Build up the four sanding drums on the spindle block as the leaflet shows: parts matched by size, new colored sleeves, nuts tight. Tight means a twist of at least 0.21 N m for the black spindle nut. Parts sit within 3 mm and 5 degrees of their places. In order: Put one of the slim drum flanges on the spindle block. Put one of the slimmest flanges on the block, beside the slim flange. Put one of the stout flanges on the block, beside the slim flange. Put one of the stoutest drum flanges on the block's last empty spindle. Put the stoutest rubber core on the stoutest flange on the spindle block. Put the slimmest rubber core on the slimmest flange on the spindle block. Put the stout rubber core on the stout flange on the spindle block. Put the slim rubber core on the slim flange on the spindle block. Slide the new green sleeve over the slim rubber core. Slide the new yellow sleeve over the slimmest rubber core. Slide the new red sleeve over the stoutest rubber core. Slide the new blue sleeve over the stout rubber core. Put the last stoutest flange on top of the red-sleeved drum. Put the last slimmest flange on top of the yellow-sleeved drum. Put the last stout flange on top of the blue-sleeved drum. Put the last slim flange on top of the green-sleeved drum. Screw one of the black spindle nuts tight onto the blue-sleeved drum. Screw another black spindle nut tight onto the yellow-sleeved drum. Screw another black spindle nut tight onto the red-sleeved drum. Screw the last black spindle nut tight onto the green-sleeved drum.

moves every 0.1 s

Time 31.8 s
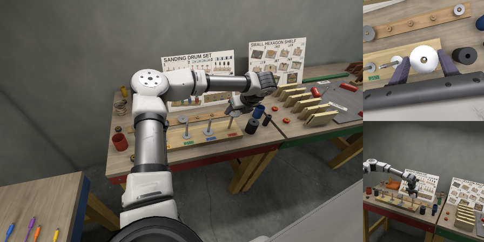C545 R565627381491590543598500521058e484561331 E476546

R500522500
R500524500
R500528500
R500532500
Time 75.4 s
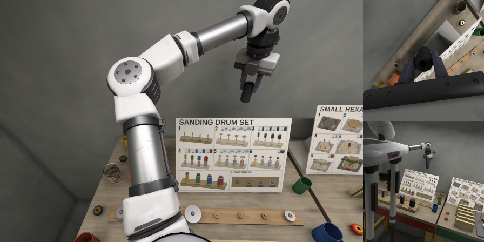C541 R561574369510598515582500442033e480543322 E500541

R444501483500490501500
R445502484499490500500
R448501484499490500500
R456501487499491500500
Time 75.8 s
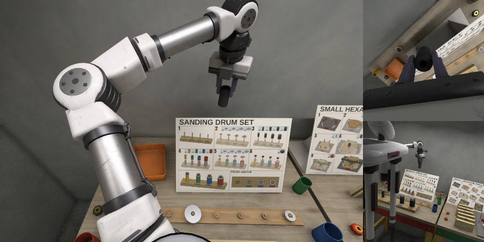C541 R539574363508598516589500454033e460542313 E500541

R468501490499493500500
R481501494
hold
R498500500
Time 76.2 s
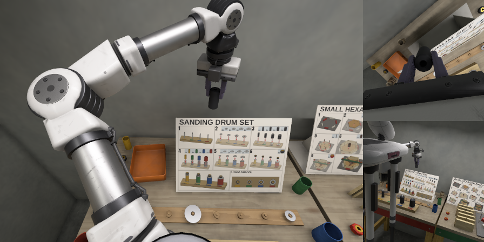C541 R533574361508598516591499458033e453542308 E500541

hold
hold
B499500500
B495498500
B486493500
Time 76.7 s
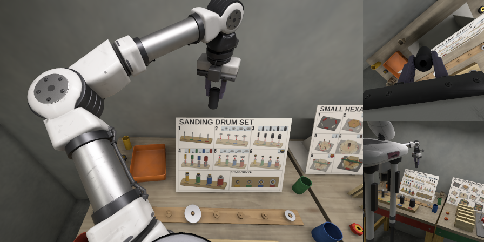C541 R533574361508598516591499458033e453542308 E500541

B475488499
B464483499
B455479498
B448475498
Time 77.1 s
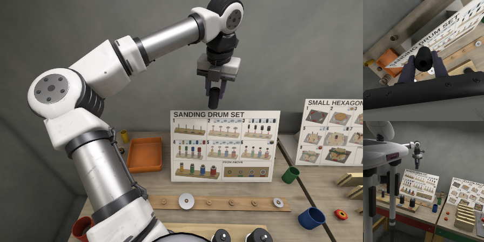C541 R533574362508598516591499458033e453542308 E500541

B442472498
B438470498
B435468498
B435468498
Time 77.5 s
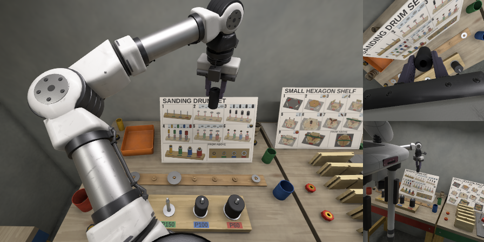C541 R533574362508598516591499458033e453542308 E500541

B436469498
B440471498
R499500500 B444473498
B451476498
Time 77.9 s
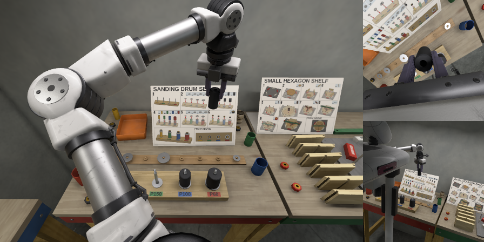C541 R532574362508598516591500458033e453543309 E500541

B459480499
B468485499
B478490499
B489495499
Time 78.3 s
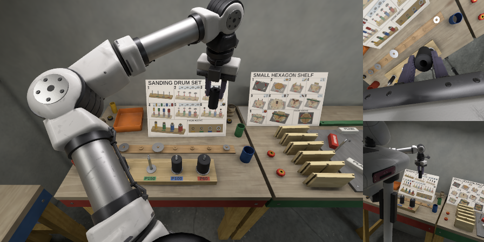C541 R532574362508598516591500458033e452543309 E500541

hold
hold
hold
hold
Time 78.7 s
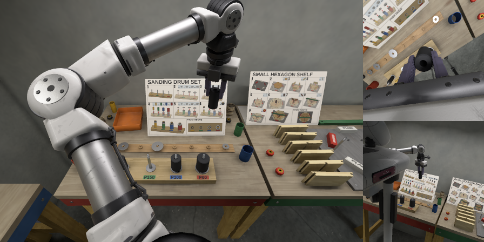C541 R532575361508598516591499458033e453542308 E500541

hold
hold
hold
R493504498500499500500
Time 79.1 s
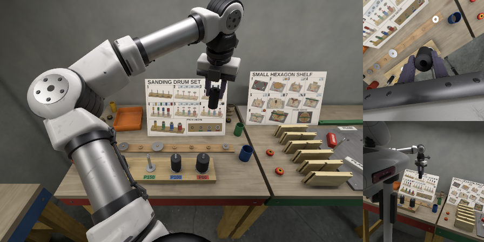C541 R532574361508598516591499458033e453542308 E500541

R483508495500497500500
R469515491500494500500
R460521487500492500500
R453525485500490500500
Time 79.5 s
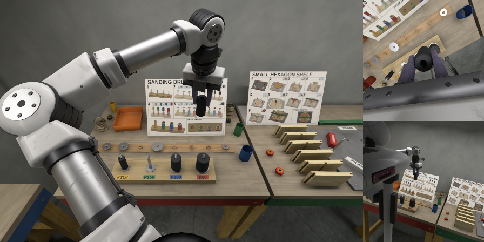C541 R520581358506598517594500466033e443545302 E500541

R450526484500490500500
R449526484499490500500
R449526484499490500500
R449526484500490501500
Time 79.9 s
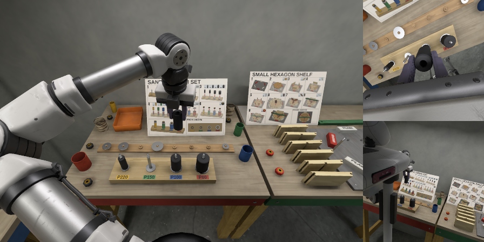C541 R499592352504598517598499480033e429552288 E500541

R449527484500490501500
R449527484500490501500
R450528485500490500500
R458533487500492500500e483525465
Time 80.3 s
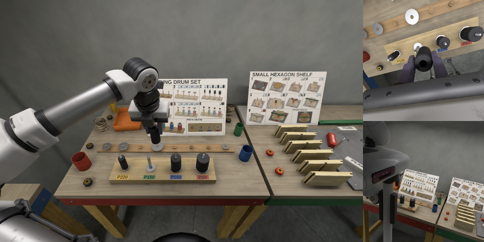C541 R479603346502598518600500494033e419560271 E500541

R467538490499494500500
R481534494499496500500
R492525497
R498513499
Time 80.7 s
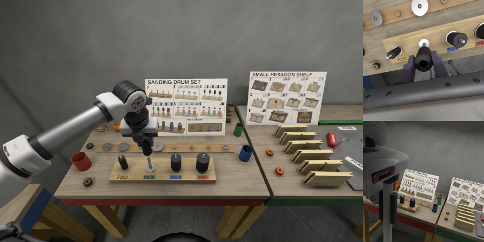C541 R472616344501599517600500498033e415568263 E500541

R500505500
hold
hold
R499506501
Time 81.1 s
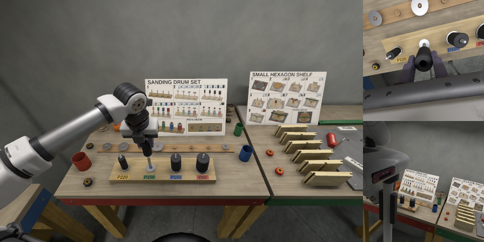C541 R472616344501598517600500498033e415569263 E500541

R498513503
R498520503
R499522501
R500527500
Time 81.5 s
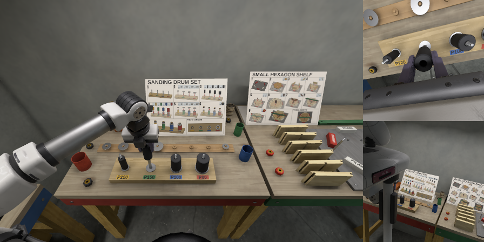C541 R471624345501598517600500498034e414572263 E500541

R500531500501500500500
R500535500
R500536500
R500529500
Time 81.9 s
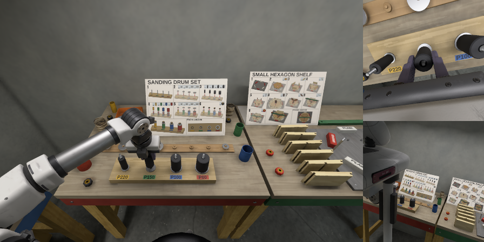C541 R471638345501598518600500498034e414579263 E500541

R500519500
R500510500
hold
hold
R499501500500500500521
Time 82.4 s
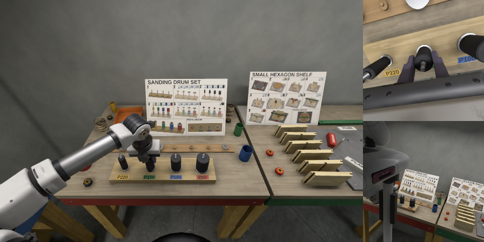C541 R471642345501598518600500498034e414581263 E500541

hold
hold
hold
hold
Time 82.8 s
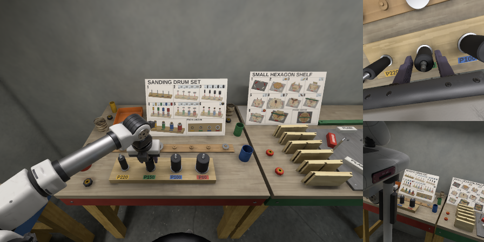C541 R471642345501598518600500498054e414581263 E500541

hold
R500498500
R500491500
R501482501
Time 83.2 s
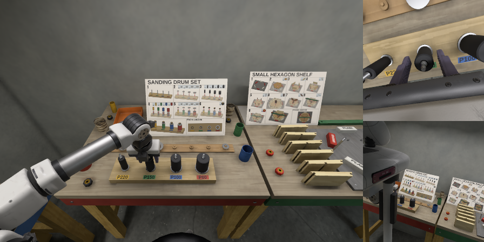C541 R471641345501598518600500498055e414581263 E500541

R503469501
R507459503
R517457509e506479519
R529462516501500500500e509482530
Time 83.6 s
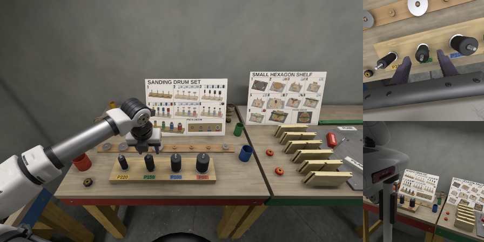C541 R473628346501598518600500498055e415573266 E500541

R540478522502500500500e514486541
R546492525503500501500e518491547
R550503526503500500500
R550507527503500500500
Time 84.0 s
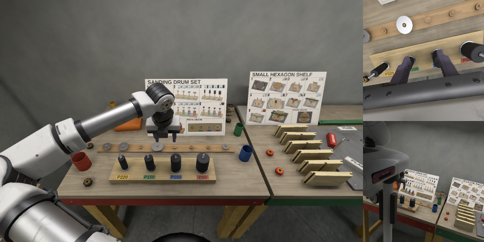C541 R492621355500598522600500498055e422569284 E500541

R549509527503500500500
R549509527504500500500
R550510526504500500500
R549509526503500500500
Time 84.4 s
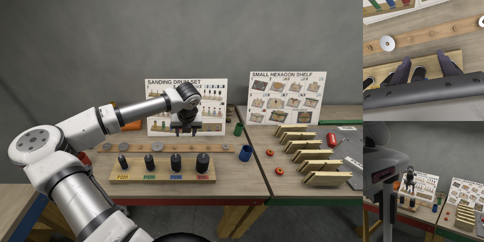C541 R512625365500597525600500498055e434569302 E500541

R549509527503500500500
R549509527504500499500
R550509526504500499500
R550509526503500500500
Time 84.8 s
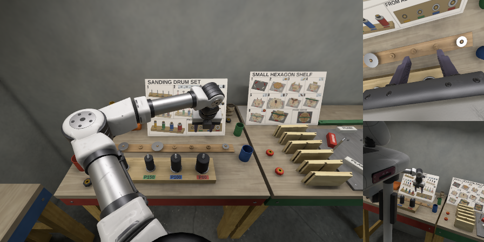C541 R529628374500596529600500498055e450570317 E500541

R550509527503500500500
R549509527504500500500
R549509526504500499500
R549509526
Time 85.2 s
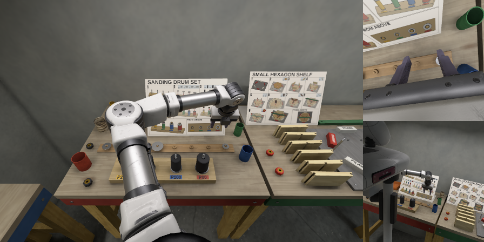C541 R552632386500594533600500499055e469572327 E500541

R549510527503500499500
R549509527504500500500
R548509526
R544508523503501500500
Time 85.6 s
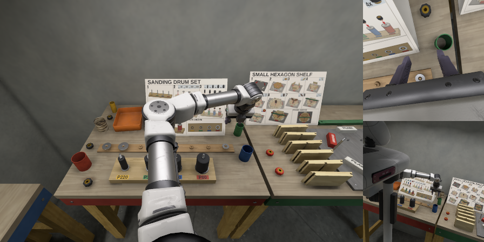C541 R572636396500593536600500499055e491575333 E500541

R533506519
R522504513502500499500
R510502507
hold
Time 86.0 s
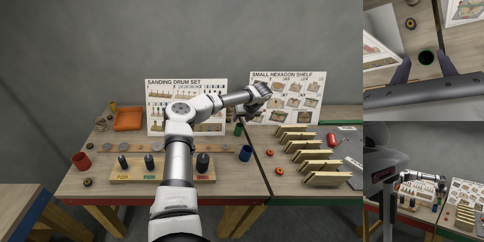C541 R582638401501592538600500498055e502577334 E500541

R500500501501500500500
hold
hold
R501506499
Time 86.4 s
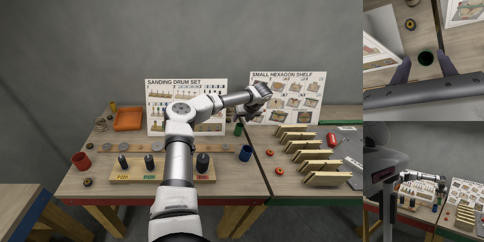C541 R582638401501592539600500498055e502577334 E500541

R501513499
R501523499
R501527500
R501525499
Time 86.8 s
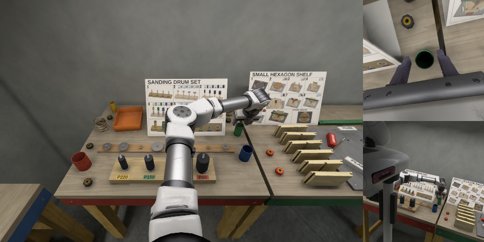C541 R583644401501592539600500498055e503581334 E500541

R500517500
R500508500
hold
R500501500
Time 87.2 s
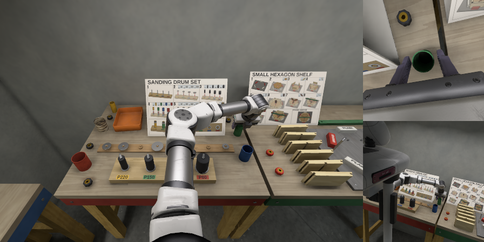C541 R583650401501592539600500498055e503583334 E500541

hold
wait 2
R500500500500500500482
hold
hold
